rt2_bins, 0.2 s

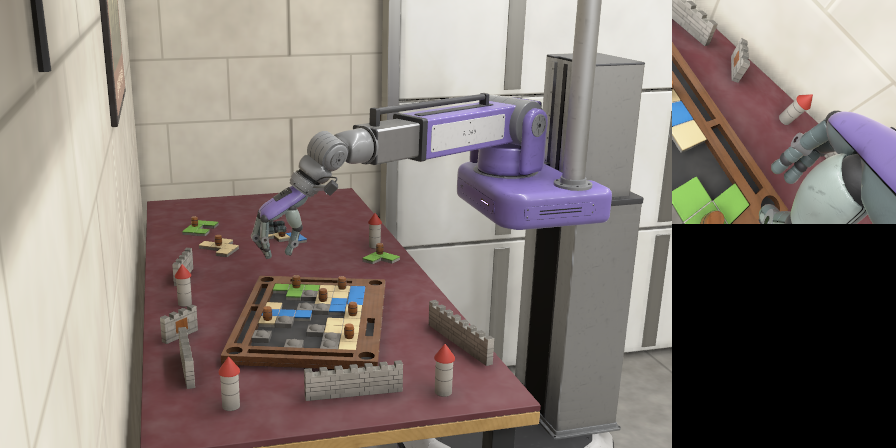R 688 284 99, 0 -1 -100, 100 3 0, 29, tips 15 26 122, 23 70 123, 6 70 122, -9 31 79, -18 32 70. Base. Camera 928 1827 672, -22 -92 -32, -97 23 -1

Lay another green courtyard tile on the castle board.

0 140 91 129 127 129 99 175 128 128 128 128 128 128 128 128 128 128 128 128 128 128 128 128 128 128
